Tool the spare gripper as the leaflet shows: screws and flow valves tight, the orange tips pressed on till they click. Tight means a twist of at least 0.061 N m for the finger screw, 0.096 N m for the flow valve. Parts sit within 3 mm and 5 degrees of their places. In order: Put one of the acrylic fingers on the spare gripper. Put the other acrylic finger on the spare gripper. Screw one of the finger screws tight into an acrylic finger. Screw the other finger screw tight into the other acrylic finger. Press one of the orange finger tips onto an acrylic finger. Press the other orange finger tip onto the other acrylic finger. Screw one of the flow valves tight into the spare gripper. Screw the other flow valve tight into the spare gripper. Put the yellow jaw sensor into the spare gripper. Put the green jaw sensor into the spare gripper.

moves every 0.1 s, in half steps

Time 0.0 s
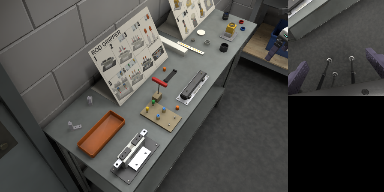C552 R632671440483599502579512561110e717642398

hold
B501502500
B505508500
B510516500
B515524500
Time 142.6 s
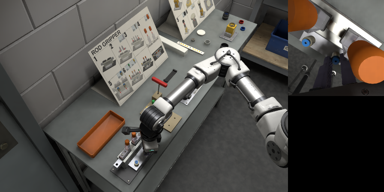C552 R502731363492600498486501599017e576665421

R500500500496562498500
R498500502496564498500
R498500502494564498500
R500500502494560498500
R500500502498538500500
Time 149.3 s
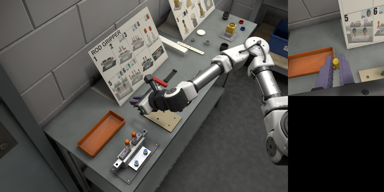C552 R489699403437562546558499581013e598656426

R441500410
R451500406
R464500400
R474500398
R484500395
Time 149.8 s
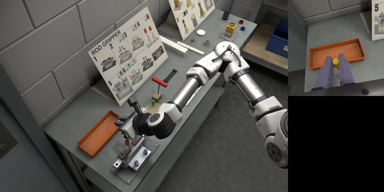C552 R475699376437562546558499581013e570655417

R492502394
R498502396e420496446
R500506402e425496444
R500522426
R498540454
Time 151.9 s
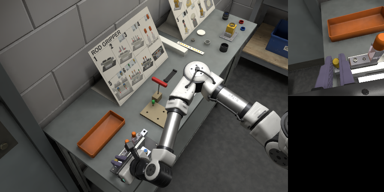C552 R474717348437562546558499581013e546664401

R500520500
R500518500
R500516500
R500510500
R500504500
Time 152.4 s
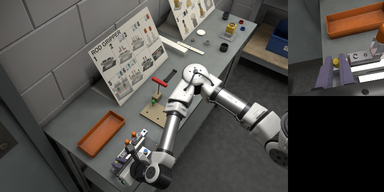C552 R474721348436562546558499581013e545666401

hold
hold
R500502500500500498510
R500502500500500498508
hold
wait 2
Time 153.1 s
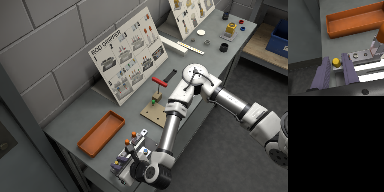C552 R474722348437562546558499581022e545666401

hold
hold
hold
R500486500
R500470500500502500500
R500444502498504500500
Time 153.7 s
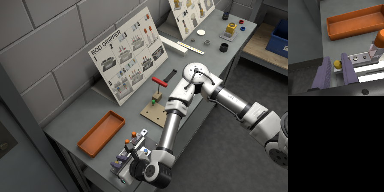C552 R474717348437562547559499581021e546665401

R502422504498506498500e506456500
R509408517498506498500e519440507
R517408537500506498511e537418515
R529436564500506498500e561432535
R541470587498506498500e583468556
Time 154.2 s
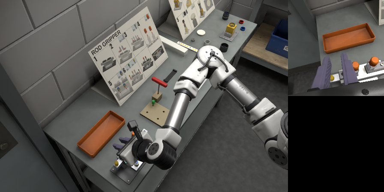C552 R479697358441564549563499577025e554649405

R546492601498506498500e597492567
R548498603
R548498601500504498500
R548500601498504498500
R548500603498504500500
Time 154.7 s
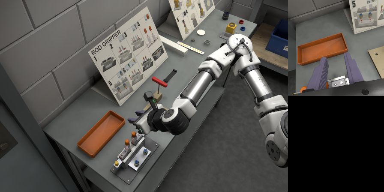C552 R492697385444566550566500575032e581649421

R548500603500504500500
R548500601500506498500
R548502601
R548502601500504498500e609506506
R548506599500504500500e602508498
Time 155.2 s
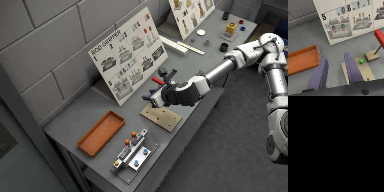C552 R505697411446567552569499572032e612652426

R543526587498506500500e584520497
R536548573498506498500
R524570550498506498500
R512584525500506498500
R505588508500506498500
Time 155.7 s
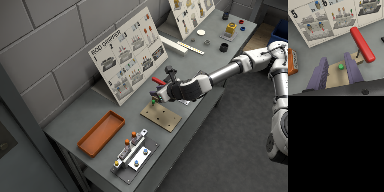C552 R512711425449568553572499569032e625661426

R500582500498504498500e484546505
R500562500e490532503
R502540500500502500500e496520502
R502518498
R500506498
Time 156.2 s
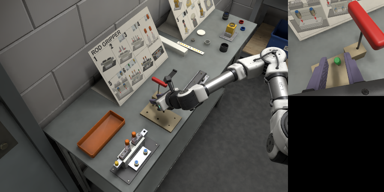C552 R512725425451568554574499567032e623669427

hold
hold
R498506502500500500490
R496512504
R494522506
R493526509
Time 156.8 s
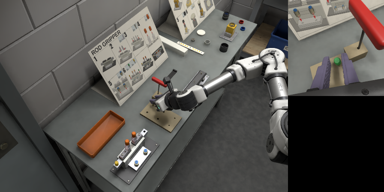C552 R512728426451568554574499567022e622670427

R494524506
R496516504
R498508502
hold
hold
R500500500500500498478
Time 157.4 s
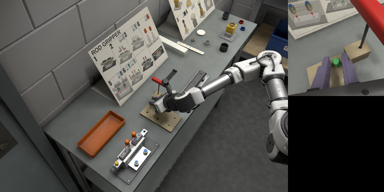C552 R511732427451568554574499567022e621673427

hold
hold
hold
hold
hold
hold
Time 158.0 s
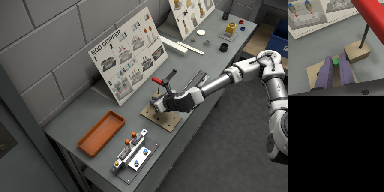C552 R511731427452569554574499567013e621673427

hold
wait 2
R500490500
R500476500
R500456500
R500442494e502458500
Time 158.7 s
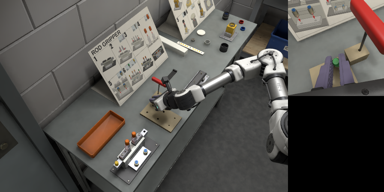C552 R511728427452569554574499567013e621670427

R492440469500496500500
R485448439500492500500
R482460417500490500500
R479470405500488500500
R476474402500486500500e440482501
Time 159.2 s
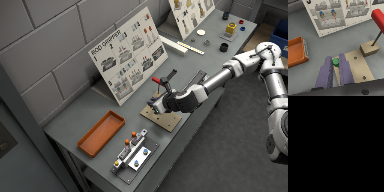C552 R507714411448569551569499572013e613663427

R476476402500486500500
R478476401498486500500
R479478407498488500500
R482494425500490500500
R488512449500492500500
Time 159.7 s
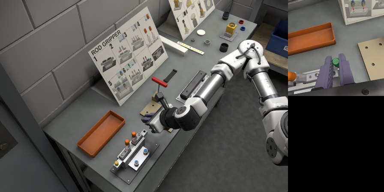C552 R501709387443569544560499580013e595660426

R494524474
R499524490
R500514498
R500504500
hold
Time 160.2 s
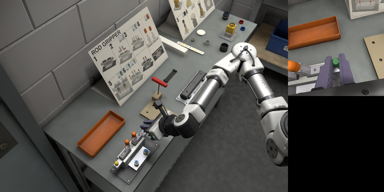C552 R500713383442569543559499581013e592662426

hold
R500506500
R500510502
R498510502
R500506500
R500510500
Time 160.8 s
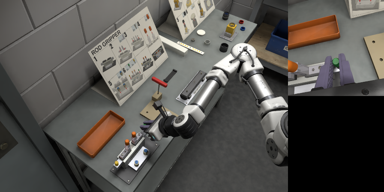C552 R500715383442569543559499581013e592663426

R500516500
R500516500e500502502
R500516500e500502502
R500516500e500508502
R500518500e498508502
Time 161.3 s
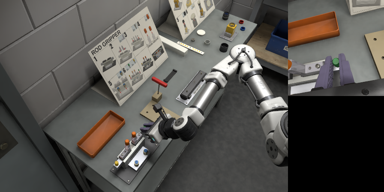C552 R500719383442569543559499581013e592665426

R500518500
R500514500
R500510500
hold
hold
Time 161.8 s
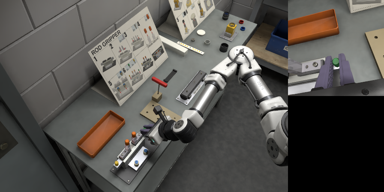C552 R500722383441569543559499581013e591666426

R500504500498498500510
R500504500498498500507
R500502500500500498500
hold
R498500500500500500500
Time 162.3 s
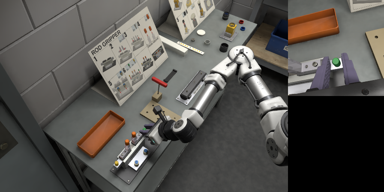C552 R500722383442569543558499581020e591666426

R500500500
hold
hold
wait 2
R502488500
R506474498
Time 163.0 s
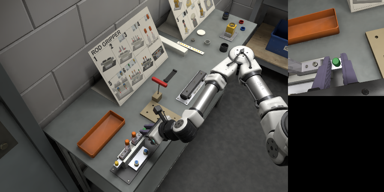C552 R500721383441569543558499581020e592666426

R510456493
R513440491500500500530
R517424489
R523414486e514450495
R527406482e515442493
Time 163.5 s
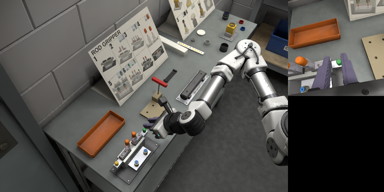C552 R504704380441569542558500581020e595657426

R527404480e511448491
R525410482
R523422484
R517442489
R510464493
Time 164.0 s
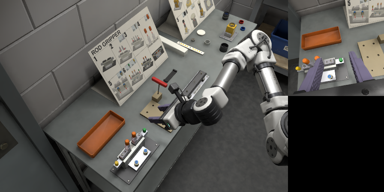C552 R511682376441569542558500581050e598646424

R502484498
R500496500
hold
hold
hold
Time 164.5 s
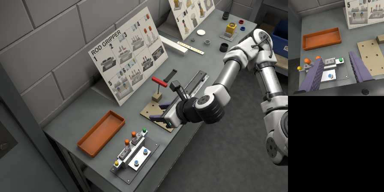C552 R511680375441569543558499581050e598645423

hold
hold
hold
hold
hold
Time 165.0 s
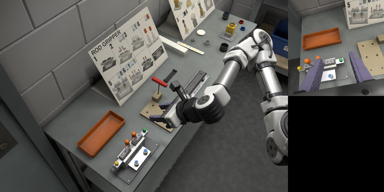C552 R511680375441569542558499581050e598645423

done
